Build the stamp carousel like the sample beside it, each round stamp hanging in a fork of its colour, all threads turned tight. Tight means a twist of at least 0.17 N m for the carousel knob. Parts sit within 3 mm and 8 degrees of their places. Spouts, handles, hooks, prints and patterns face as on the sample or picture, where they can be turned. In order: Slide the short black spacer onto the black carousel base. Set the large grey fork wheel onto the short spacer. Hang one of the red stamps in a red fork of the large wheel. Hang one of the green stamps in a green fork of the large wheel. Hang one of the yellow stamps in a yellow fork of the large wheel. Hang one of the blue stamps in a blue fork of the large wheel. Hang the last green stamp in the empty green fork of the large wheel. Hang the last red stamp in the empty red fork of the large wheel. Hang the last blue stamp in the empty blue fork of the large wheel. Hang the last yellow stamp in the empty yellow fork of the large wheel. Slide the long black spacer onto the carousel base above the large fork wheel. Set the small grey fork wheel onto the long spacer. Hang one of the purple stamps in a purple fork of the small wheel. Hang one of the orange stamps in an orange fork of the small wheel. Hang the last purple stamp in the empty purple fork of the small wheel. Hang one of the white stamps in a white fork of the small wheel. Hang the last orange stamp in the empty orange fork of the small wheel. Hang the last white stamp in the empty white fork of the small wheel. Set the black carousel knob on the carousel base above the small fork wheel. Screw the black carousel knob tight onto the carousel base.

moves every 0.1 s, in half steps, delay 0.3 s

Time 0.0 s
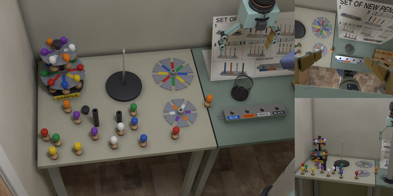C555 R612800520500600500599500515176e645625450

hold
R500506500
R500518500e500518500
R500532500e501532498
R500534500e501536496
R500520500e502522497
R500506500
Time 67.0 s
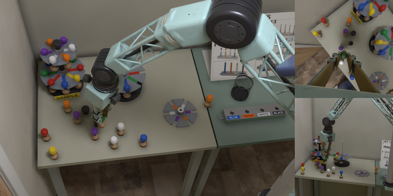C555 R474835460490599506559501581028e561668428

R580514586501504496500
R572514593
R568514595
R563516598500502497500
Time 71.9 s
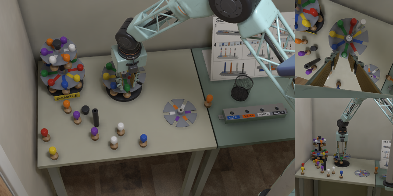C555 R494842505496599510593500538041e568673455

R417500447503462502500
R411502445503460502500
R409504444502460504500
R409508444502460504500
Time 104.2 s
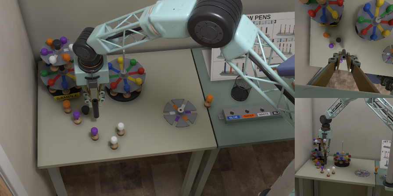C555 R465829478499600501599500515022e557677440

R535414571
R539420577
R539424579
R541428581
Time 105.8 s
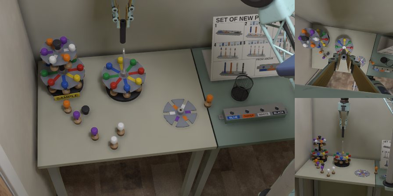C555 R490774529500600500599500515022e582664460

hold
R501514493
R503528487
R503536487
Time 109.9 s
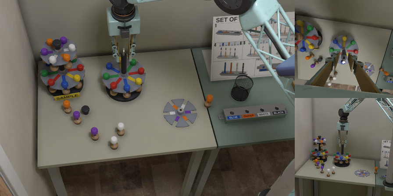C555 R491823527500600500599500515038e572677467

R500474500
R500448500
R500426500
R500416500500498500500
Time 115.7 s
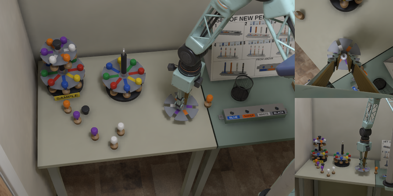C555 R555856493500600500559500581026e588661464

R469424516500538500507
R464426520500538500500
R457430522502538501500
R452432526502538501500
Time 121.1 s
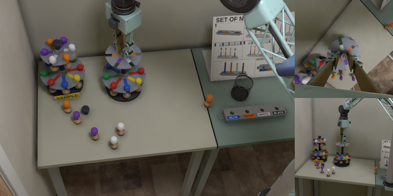C555 R491815527500600500568500426040e574674465

R500472500
R501454498
R500450500
R497462498500498500500
R491480493500496500500
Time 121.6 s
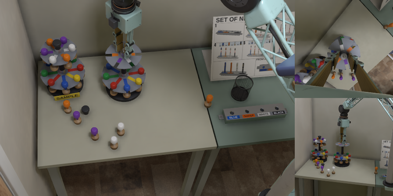C555 R491811527500600500568500426040e576671464

R479504478498490499500
R463522463498484499500
R447538448501476498500
R437546435500472500500
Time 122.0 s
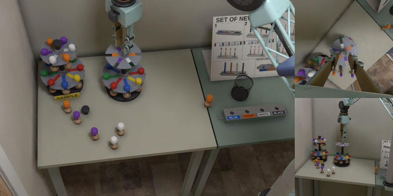C555 R490804525499600500569501428040e576670462

R429554429500470500500
R428556430502470501500
R428554427500470503500
R427556427500470503500
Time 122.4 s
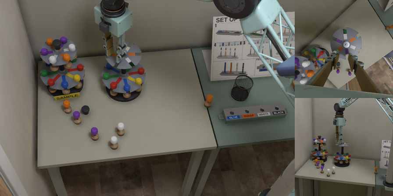C555 R480811516500600500579500439040e569674459

R429558429499472502500
R431560430499472502500
R432562431500470503500
R431564433499468504500
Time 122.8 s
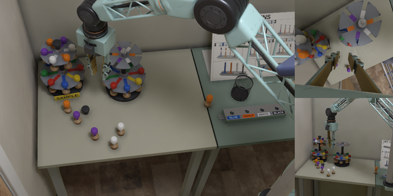C555 R463824499501600500591499460040e554686451

R436566436499470504500
R445570447499472504500
R460562461499476504500
R478550480500482503500
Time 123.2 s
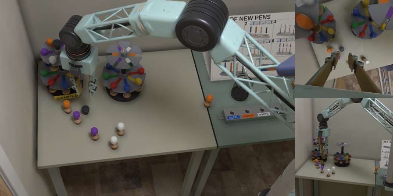C555 R449837485501600500598499480040e543697444

R492530494500490503500
R498512499
R500502500
R500500500499500502500
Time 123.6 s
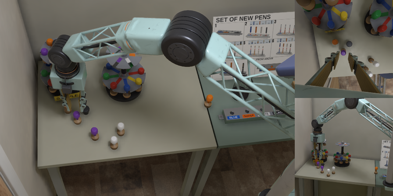C555 R442848478501600501600499495040e537705442

R500500500
hold
R500506500
R500516500
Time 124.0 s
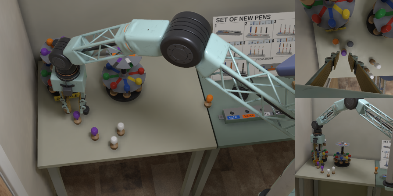C555 R442850478500600500600500497040e537705442

R500528503
R500538503
R499538502
R498532499
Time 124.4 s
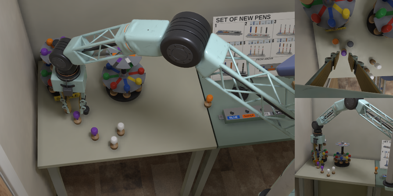C555 R442851478500600500600500497040e537706442

R500518500
hold
hold
hold
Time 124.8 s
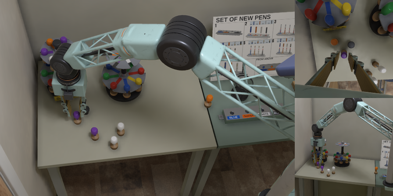C555 R442859478500600500600500497040e535710443

R500500500500500500487
hold
hold
hold
hold
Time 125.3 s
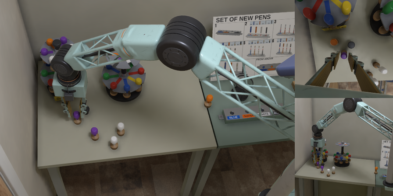C555 R442859478500600500600500497040e535710443

R500502500500500500497
hold
hold
R500492500
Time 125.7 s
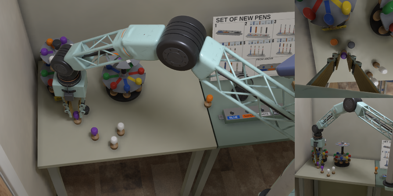C555 R442859478500600500600500497028e535710443

R500476500
R508454503
R521436512
R540424524
R555422533
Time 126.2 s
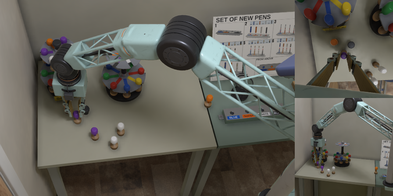C555 R442856478500600500600500497028e536707443

R563424540
R567428541
R570432543
R572434544
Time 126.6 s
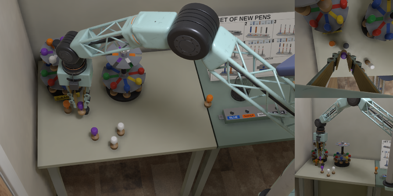C555 R451841483499600501600501497028e546693445

R572434544
R575436544
R573440543
R566446539
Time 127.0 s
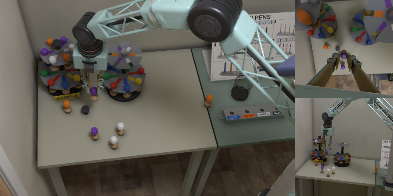C555 R463829491498600500600502497028e556682447

R551456533
R537468524
R522482515
hold
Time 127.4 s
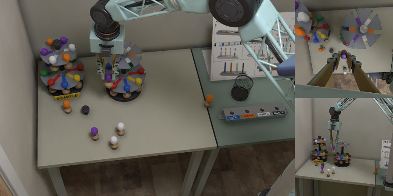C555 R478816499498600500600502497028e568671450

R502500501
hold
hold
R496500502500504500500
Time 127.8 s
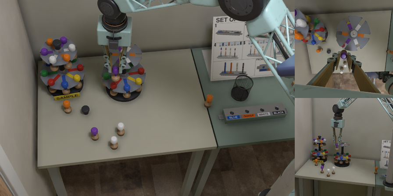C555 R483812503499600500600501497028e572667451

R492500504500510500500
R488500506500516500500
R485500506500520500500
R484500508500520500500
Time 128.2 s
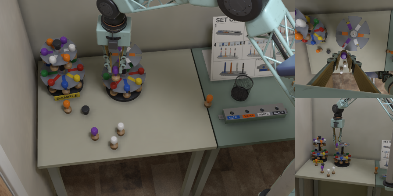C555 R483812503500600500600500496028e571668451

R484500508500520500500
R488500506500516500500
R490500503502510501500
R496500502502506501500
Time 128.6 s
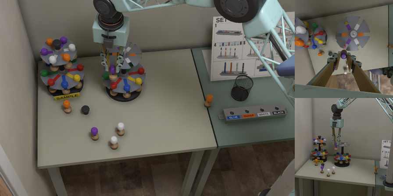C555 R480812504500600500599500483028e569670452

hold
hold
hold
R507498513
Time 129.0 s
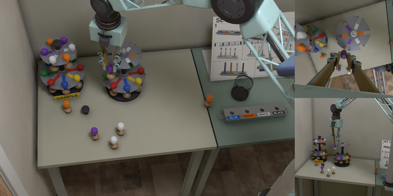C555 R478812505500600500597500474028e568671452

R516500528
R520500539
R521502537
R519500528500496500500
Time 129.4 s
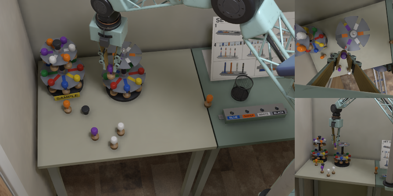C555 R479812506500600501597500474028e569671454

R518500519500494500500
R515500507500488500500
R514502498500484500500
R513500493501484498500
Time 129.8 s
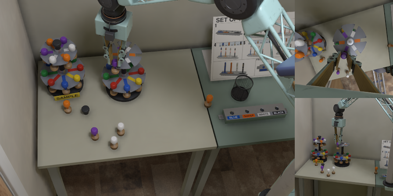C555 R484812513500600500597500476028e571671457

R512500494501484498500
R514500496501484498500
R515500497500484500500
R515502497498482499500
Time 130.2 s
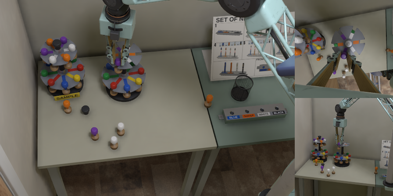C555 R486812513500600500599500485028e573670457

R514502498498482499500
R513502500498484499500
R516498500500484500500
R516500502500484500500
